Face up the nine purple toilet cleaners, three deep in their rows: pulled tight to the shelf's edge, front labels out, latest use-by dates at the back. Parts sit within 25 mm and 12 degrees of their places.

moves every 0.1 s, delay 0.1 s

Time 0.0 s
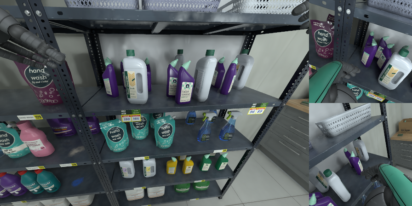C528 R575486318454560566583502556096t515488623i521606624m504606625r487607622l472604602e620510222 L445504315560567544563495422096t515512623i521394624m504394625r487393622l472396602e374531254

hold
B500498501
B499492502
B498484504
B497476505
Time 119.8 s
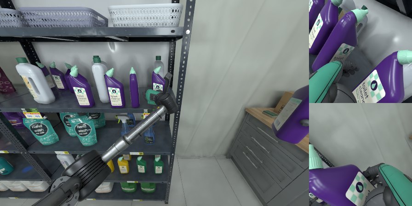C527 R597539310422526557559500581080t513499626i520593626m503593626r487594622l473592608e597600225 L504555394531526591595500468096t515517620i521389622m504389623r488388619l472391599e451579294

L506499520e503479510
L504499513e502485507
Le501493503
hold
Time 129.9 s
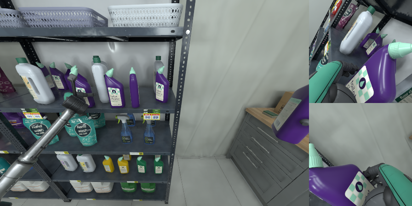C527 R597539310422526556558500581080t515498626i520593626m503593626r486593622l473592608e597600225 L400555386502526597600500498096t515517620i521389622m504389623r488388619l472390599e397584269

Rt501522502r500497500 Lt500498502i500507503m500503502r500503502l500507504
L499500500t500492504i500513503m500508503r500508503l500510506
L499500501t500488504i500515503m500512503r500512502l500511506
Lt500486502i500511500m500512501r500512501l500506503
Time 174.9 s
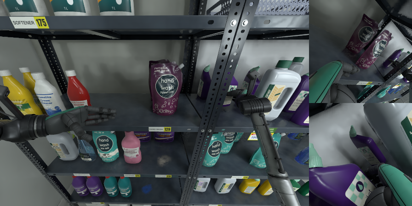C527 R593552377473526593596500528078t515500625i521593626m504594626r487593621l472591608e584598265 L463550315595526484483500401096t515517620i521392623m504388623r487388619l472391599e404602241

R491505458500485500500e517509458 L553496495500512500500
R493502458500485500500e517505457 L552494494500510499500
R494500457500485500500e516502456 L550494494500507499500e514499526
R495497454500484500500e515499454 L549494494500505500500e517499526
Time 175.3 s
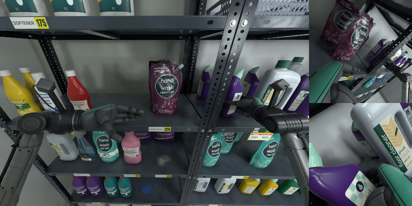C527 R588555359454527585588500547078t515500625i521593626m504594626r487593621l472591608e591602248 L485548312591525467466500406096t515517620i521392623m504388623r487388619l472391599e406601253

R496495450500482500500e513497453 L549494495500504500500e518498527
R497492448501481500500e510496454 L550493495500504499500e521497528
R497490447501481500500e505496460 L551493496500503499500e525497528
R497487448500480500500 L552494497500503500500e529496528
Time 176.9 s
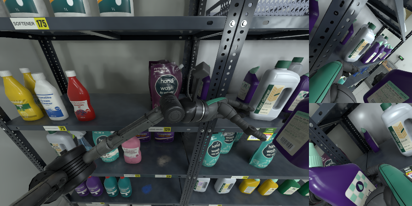C527 R582539293407527523524500597078t515500625i521593626m504594626r487593621l472591608e598598219 L564541305583526451449500414096t515517620i521392623m504388623r487388619l472391599e440576297

hold
hold
hold
hold
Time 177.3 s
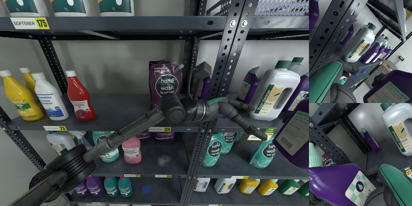C527 R582539293406527523524500597078t515500625i521593626m504594626r487593621l472591608e598598219 L565541305583526451450500414096t515517620i521392623m504388623r487388619l472391599e440575297

R499498500 L499499499
hold
R499498499
hold
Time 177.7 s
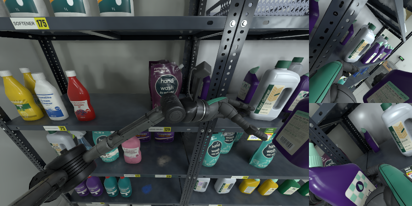C527 R582539294406527523524500597078t515500625i521593626m504594626r487593621l472591608e598598219 L564541305583526451450500414096t515517620i521392623m504388623r487388619l472391599e440575297

hold
hold
Ri499485500r500493501 B499496500
B498489500
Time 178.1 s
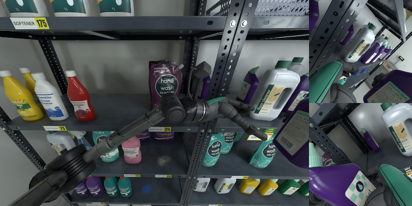C527 R582539293406527523524500597078t515500625i521593626m504594626r487593621l472591608e598598219 L564541305583526451450500414096t515517620i521392623m504388623r487388619l472391599e440575297

B497481500
Ri500486501r501495500 B496473500
B495467500
B494462500
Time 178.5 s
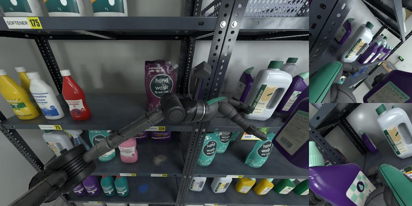C527 R582538293407527523524500597078t515500625i520592626m503593626r486593622l472591608e598598219 L564540305584526451450500414096t515517620i521391623m504388623r487388619l472391599e439575297

B493459500
B492457500
B493457500
B493459500
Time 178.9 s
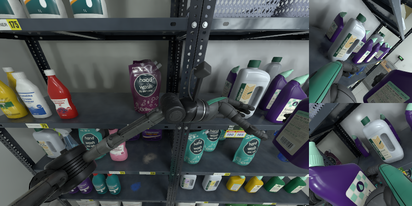C527 R582539293406527523524500597078t515500625i520593626m503593626r487593622l472591608e596598219 L564541305583526451450500414096t515517620i521391623m504388623r487388619l472391599e438575297

B494463500
B494468500
Rt501529499 B496474500
B497481500
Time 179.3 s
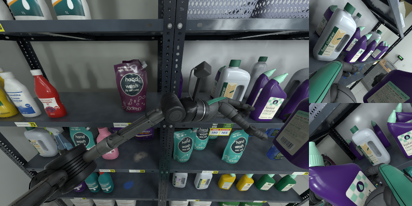C527 R582539293406526523524500597078t515500625i520593626m503593626r487593622l472591608e596598219 L564541305583526451450500414096t515517620i521391623m504388623r487388619l472391599e437575297

B498489500
hold
hold
R496498500
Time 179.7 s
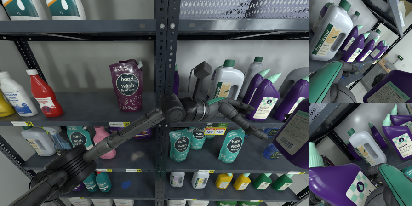C527 R582539293406526523524500597078t514500625i520593626m503593626r487593622l472591608e598598219 L564541305583526451450500414096t515517620i521391623m504388623r487388619l472391599e439575297

L498499500
hold
hold
R509505502500503500500 L489495501500498500500
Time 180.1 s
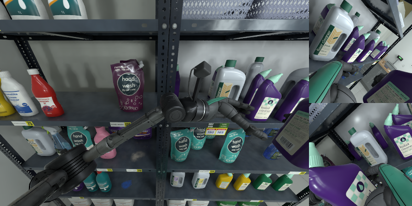C527 R582539293406527523524500597078t514500625i520593626m503593626r487593622l472591608e598598219 L564540305583526451450500414096t515517620i521391623m504388623r487388619l472391599e440575297

R516512506500507500500 L475488503500497500500
R522519508500511500500 L465479504500495500500
R527524510500515500500 L460471504501494501500
R534526511500517500500 L456469505501494501500
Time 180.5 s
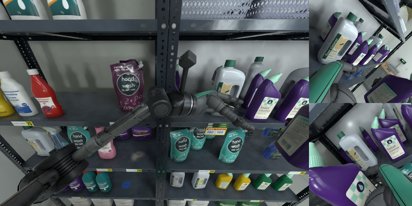C527 R590545297410526534536501593078t514500625i520593626m503593626r487593622l472591608e595600217 L554534307586526457455500411096t515517620i521391623m504388623r487388619l472391599e434574297

R538525513500518500500 L454470506500494501500
R540520514500519500500 L453473506500494501500
R540515516500519500500 L451476506500493501500
R541508517500518500500 L448480507500493500500e463490488
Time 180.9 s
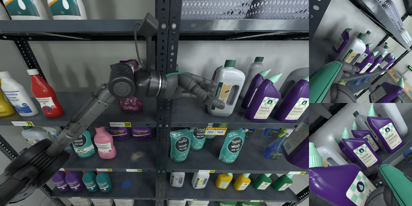C527 R607556303422526557559501580078t514500625i520593626m503593626r487593622l472591608e588604214 L534523310590528465464500407096t515517620i521391623m504388623r487388619l472391599e421569296

R542502517500518500500 L447483507500494500500
R543498518500518499500 L446487507501495501500
R544496520500518500500 L445492507500495501500
R544495521500517500500 L445497508500494500500
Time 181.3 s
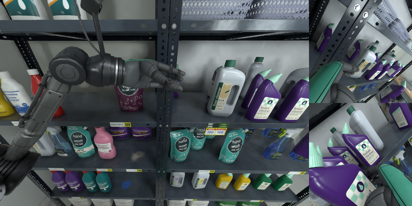C527 R626558312440526575578500563078t514500625i520593626m503593626r487593622l472591608e590603216 L512516314592529474473500404096t515517620i521391623m504388623r487388619l472391599e406566290

R544494522501516500500 L446501508500494500500
R544493523501515500500 L445506508500495500500
R544493523500514500500 L445509506500495500500
R544493523500514500500 L446513504500494500500
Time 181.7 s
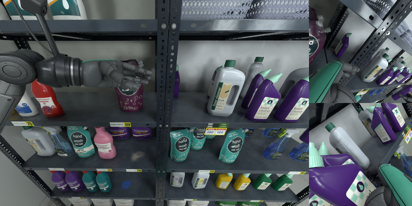C527 R646557322457526587590501544078t514500625i520593626m503593626r487593622l472591608e597600222 L489518317594529483482500402096t515517620i521391623m504388623r487388619l472391599e391568275

R544493524501513500500 L447515503500493500500e482515455
R544493524501512499500 L447517501500492500500e491522457
R544493525500511499500 L448518499500491500500e500528461
R541493524500510500500 L448519497500490500500
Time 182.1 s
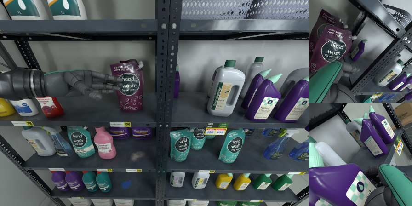C527 R666556332473526593596500528078t514500625i520593626m503593626r487593622l472591608e605594230 L467524319596529494494500400096t515517620i521391623m504388623r487388619l472391599e383574256

R538493522500509500500 L447520496500489500500
R535493521501507500500 L447519495500488500500
R532493520501506500500 L447518493500487499500
R526494516500506500500t503528499i501485501 L447517491500485499500
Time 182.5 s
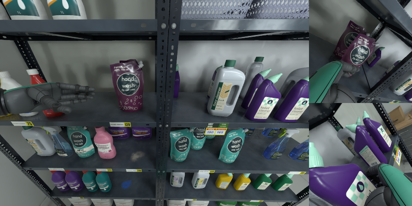C527 R682555342483526595598500518078t514500625i520593626m503593626r487593622l472591608e612585239 L445532318595528511511500401096t515517620i521391623m504388623r487388619l472391599e387588242

R519494511500506499500 L447515490500484499500
R510494505 L446513489500483500500
L446511489500482499500
L449508489500483499500
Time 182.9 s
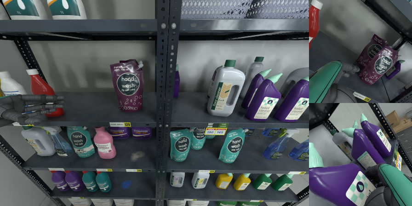C527 R690555346488526596599500512078t514500625i521592626m504593626r487593622l472591608e615579244 L423538315590527534535500406096t515517620i521391623m504388623r487388619l472391599e395597231

R499496499 L454504491500484499500
L463497493500487499500
L473492495500491500500
L486494497500495500500
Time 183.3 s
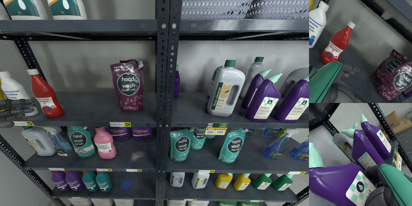C527 R690554346489526596599500512078t514500625i521592626m504593626r487593622l472591608e615579245 L405538312581526552554500416096t515517620i521391623m504388623r487388619l472391599e399599227

L494498499
hold
hold
hold
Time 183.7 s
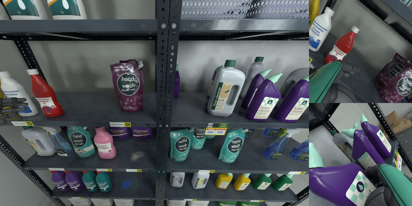C527 R690554346489526596599500512078t514500625i521592626m504593626r487593622l472591608e615579245 L403537312580526554556500417096t515517620i521391623m504388623r487388619l472391599e398598227

hold
R498498500
R497498500 L498501499
hold
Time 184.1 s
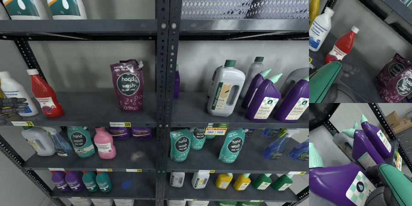C527 R689554347489526596599500512078t514500625i521592626m504593626r487593622l472591608e615579245 L403537312580526554556500417096t515517620i521391623m504388623r487388619l472391599e398598227

hold
hold
R508498504500503500500
R517498509500507501500
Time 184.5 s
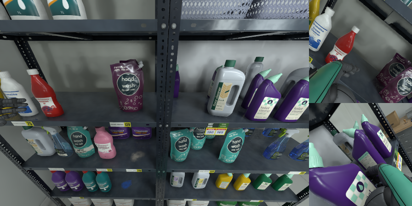C527 R690554347489526596599500511078t514500625i521592626m504593626r487593622l472591608e615579245 L403537312580526554556500417096t515517620i521391623m504388623r487388619l472391599e398599227

R521500512500508501500
R521502512500508500500t504528499r500494500
R517503509500507500500
R511503505500505500500
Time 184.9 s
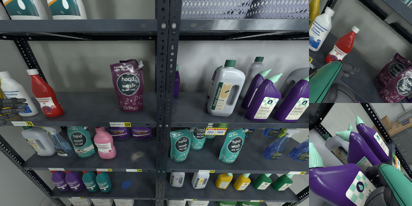C527 R699555352499526597600500500078t515500625i521592626m504593626r487593622l472591608e616574251 L403537312580526554556500417096t515517620i521391623m504388623r487388619l472391599e398599227

R505504502
R501505500
hold
R499501499500501500500
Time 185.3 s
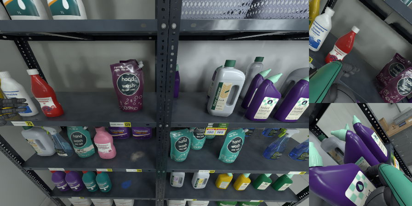C527 R701557353502526597600500497078t516500625i521592626m504593626r487593622l472591608e616573253 L403537312580526554556500417096t515517620i521391623m504388623r487388619l472391599e398599227

hold
hold
Rt500521500i500489500m500494499r500496500
R500500499t500507501i500496501m500498500r500499500
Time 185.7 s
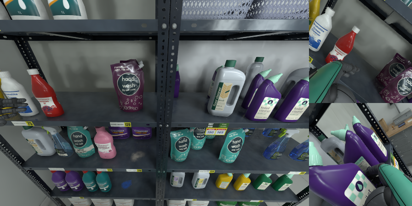C527 R701557353503526597600500497078t517500625i521592626m504593626r487592621l472591608e616573253 L403537312580526554556500417096t515517620i521391623m504388623r487388619l472391599e398599227

R500500498t499500500i500501500m500501500r500501500
R500499497t500499500i500502500m500502500r500502500l500501499
Ri500502500m500502500r500502500l500502499
R500499496t501500500i500502500m500503500r500503500l500503499
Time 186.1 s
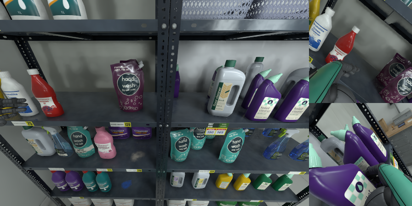C527 R701557353503526597600500497083t516496624i521594626m504594625r487594621l472591608e616574253 L403537312580526554556500417096t515517620i521391623m504388623r487388619l472391599e398599227

R500499489t501496500i500503500m500507500r500507500l500504499e502503489
R498499481500499500500t500490498i500510498m500511500r500513500l500512494
R494499476500498500500r501510500
R490500476500497500500t499495499i500507498l500507496
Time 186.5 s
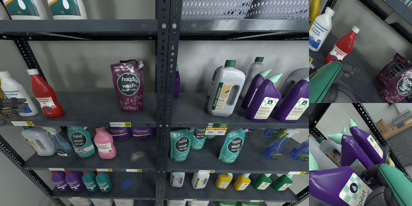C527 R701557347503526597600500497096t516490623i521601625m504604626r487604622l472601604e616575249 L403537312580526554556500417096t515517620i521391623m504388623r487388619l472391599e398599227

R486500481500496500500t499499500l500502499
R485500487500496500500i500502500
R490500493500497500500
hold
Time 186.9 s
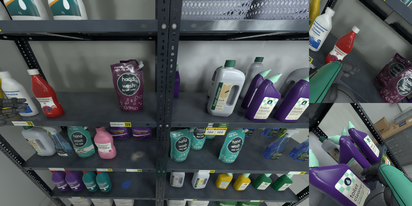C527 R695557339498526597600500502096t515487623i521607624m504606626r487607622l472604602e614581242 L403537312580526554556500417096t515517620i521391623m504388623r487388619l472391599e398599227

hold
hold
hold
hold
R500500501
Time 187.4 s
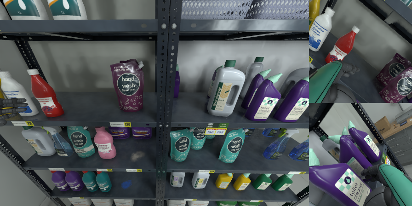C527 R695557339497526597600500503096t515487623i521607624m504606626r487607622l472605602e614582241 L403537312580526554556500417096t515517620i521391623m504388623r487388619l472391599e398599227

hold
hold
hold
R488501499t500496497i500504497m500505497r500505497l500504497
R475502498
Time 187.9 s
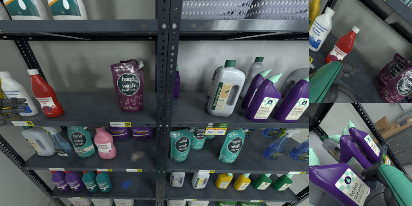C527 R695557339497526597600500503096t515487623i521607624m504606626r487607622l472605602e614582241 L403537312580526554556500417096t515517620i521391623m504388623r487388619l472391599e398599227

R466502497500501500500t500496498i500504498r500504498
R461500498l499504498
R458499498500501500500e482521493
R457500499500501500500e482519493
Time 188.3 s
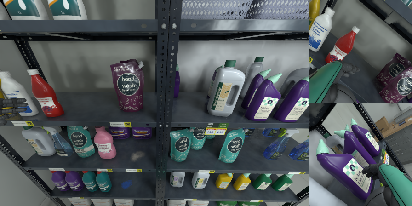C527 R682558338499526597600500501096t515483620i521611621m504611623r487612619l473606601e608590239 L403537312580526554556500417096t515517620i521391623m504388623r487388619l472391599e398599227

R458501500e482518496
R458500501500501500500e481516498
R455500502e480515499
R452500502e480514499
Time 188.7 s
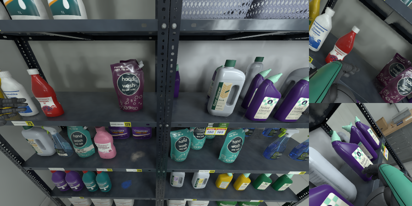C527 R664558338501526597600500499096t515483621i521611622m504611623r487612619l472609599e599598237 L403537312580526554556500417096t515517620i521391623m504388623r487388619l472391599e398598227

R453501503500500500500e480514500
R454501503500501500500e481512502
R457500504e483509503
R461500504499500500500e485507503
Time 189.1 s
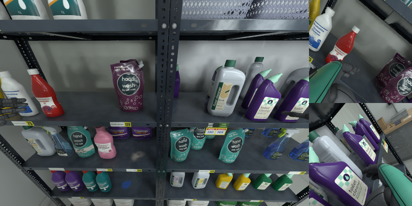C527 R644558339503525597600500497096t515483621i521611622m504611623r487612619l472609599e591604237 L403537312580526554556500417096t515517620i521391623m504388623r487388619l472391599e398598227

R468500505e488505504
R476500506500500500500e492503504
R487500504
hold
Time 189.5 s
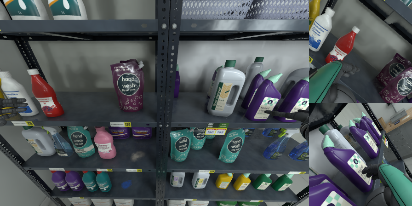C527 R630558340504526597600500496096t515483621i521611622m504611623r487612619l472609599e585607238 L403537312580526554556500417096t515517620i521391623m504388623r487388619l472391599e398599227

hold
hold
hold
R490499506
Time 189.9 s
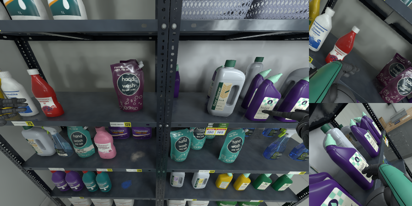C527 R629558341503526597600500496096t515483621i521611622m504611623r487612619l472609599e585607239 L403537312580526554556500417096t515517620i521391623m504388623r487388619l472391599e398599227

R481498513
R481497520
R486498525
R493500524
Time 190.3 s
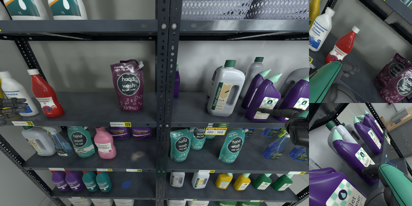C527 R624557346503526597600500496096t515483621i521611622m504611623r487612619l472609599e583607243 L403537312580526554556500417096t515517620i521391623m504388623r487388619l472391599e398599227

R498500518e503496512
R500500510
hold
hold
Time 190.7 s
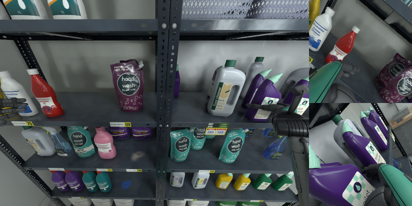C527 R622557353503526597600500496096t515483621i521611622m504611623r487612619l472609599e584605249 L403537312580526554556500417096t515517620i521391623m504388623r487388619l472391599e398599227

hold
Rt500504502i500496502m500498501r500497502l500498502
R500500501t500509504i500490504m500492503r500491503l500493504
R501500502t500513504i500487504m500488503r500487502l500489506
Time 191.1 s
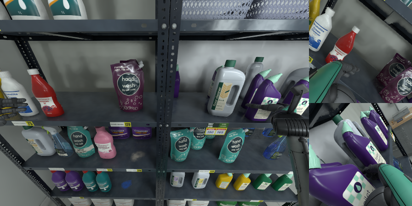C527 R622557354503526597600500497096t515483621i521610622m504611623r487611619l472609599e584605249 L403537312580526554556500417096t515517620i521391623m504388623r487388619l472391599e398599227

Rt500512502i500489502m500489502r500488501l500489506
Ri500491500m500489500r500489500l500491504
Rt500492498i500490500m500489500r500489500
Rt499500500i500501500m500501500r500496500l500499500
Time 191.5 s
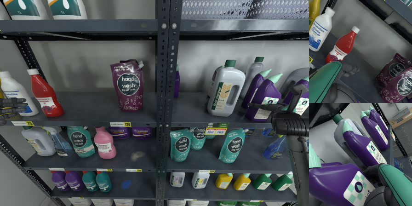C527 R622557354503526597600500497086t515496624i521595626m504597626r488596622l472594607e584605249 L403537312580526554556500417096t515517620i521391623m504388623r487388619l472391599e398599227

Rt500514502i500498501m500501500r500498500
Rt501531502i500492501m500498500r500497500l499503499
Rt501536500i499485501m500493500
R500500500500500501500t501531499i499485501r500494500
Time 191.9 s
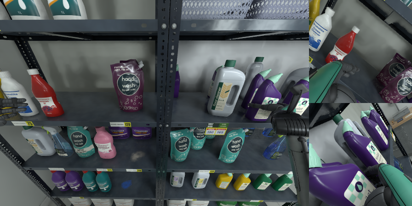C527 R622557354503526597600500497081t515498625i521594626m504595625r487593621l473590609e584605249 L403537312580526554556500417096t515517620i521391623m504388623r487388619l472391599e398599227

Ri499484501m500494500
R501500500l500501500
Rm500493500r501493501
R501499500i500485500
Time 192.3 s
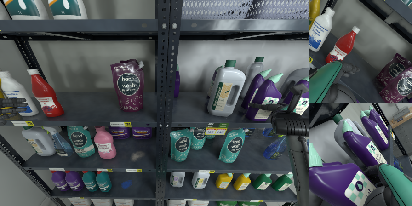C527 R622557354503526597600500497078t515500625i521593626m504594626r487593621l472592608e584605250 L403537312580526554556500417096t515517620i521391623m504388623r487388619l472391599e398599227

R501495500
R503492496
R506490487m501494500r500494500
R511491477500501499500
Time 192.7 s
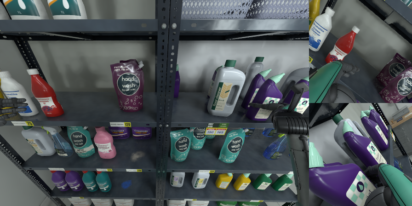C527 R622556354503526596600501496078t514500625i521592626m503594626r487593622l473593608e584605250 L403537312580526554556500417096t515517620i521391623m504388623r487388619l472391599e398599227

R516492470
R521495469500501500500e507501479
R526497472e508500480
R530498477500501500500t504529499e508499483
